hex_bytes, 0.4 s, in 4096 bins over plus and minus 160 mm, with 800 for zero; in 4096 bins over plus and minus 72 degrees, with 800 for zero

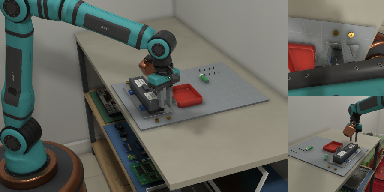R 21 829 1533, 0 100 0, -79 0 -62, 26. Camera 898, -3 46 89, 100 7 0

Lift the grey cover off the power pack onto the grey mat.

35574F7787F5808966C26
